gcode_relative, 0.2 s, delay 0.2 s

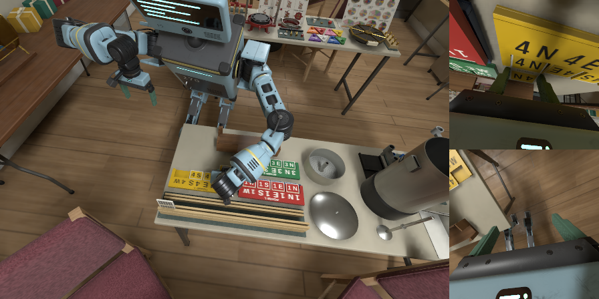R 409 -140 242, 0 0 -100, 0 -100 0, 110. L 504 267 26, -64 -13 -76, 20 -98 0, 56. Base. Camera 923 343 833, -55 -12 -83, -30 95 6

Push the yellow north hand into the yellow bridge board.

T2 G91 G1 X0.0 Y0.0 Z0.0 A0.0 B0.0 C0.0 S70.9
